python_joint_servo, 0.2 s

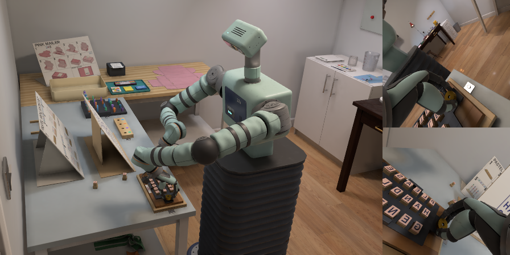R joints 44 36 -61 121 55 -121 126, 421 -94 47, 0 1 -100, 99 -17 0, 18, tips 11 23 105, 20 54 105, 5 55 105. L joints 84 31 -94 75 151 -110 -100, 420 106 46, 0 0 -100, 98 -18 0, 19, tips 14 -24 104, 20 -54 105, 5 -55 105. Torso joints 249. Base. Camera 849 1286 970, -36 -82 -44, -93 37 5
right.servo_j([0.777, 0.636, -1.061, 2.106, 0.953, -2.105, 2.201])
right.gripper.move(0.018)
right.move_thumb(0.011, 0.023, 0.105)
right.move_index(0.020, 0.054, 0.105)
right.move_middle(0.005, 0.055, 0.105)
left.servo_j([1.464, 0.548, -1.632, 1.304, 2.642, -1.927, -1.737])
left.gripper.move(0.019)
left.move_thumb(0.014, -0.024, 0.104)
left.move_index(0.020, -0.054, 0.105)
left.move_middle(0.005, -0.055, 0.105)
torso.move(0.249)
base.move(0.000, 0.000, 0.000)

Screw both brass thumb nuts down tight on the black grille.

right.servo_j([0.782, 0.633, -1.056, 2.107, 0.966, -2.119, 2.199])
right.gripper.move(0.019)
right.move_thumb(0.010, 0.023, 0.105)
right.move_index(0.020, 0.055, 0.105)
right.move_middle(0.005, 0.056, 0.105)
left.servo_j([1.470, 0.550, -1.632, 1.310, 2.648, -1.929, -1.730])
left.gripper.move(0.018)
left.move_thumb(0.015, -0.023, 0.104)
left.move_index(0.020, -0.055, 0.105)
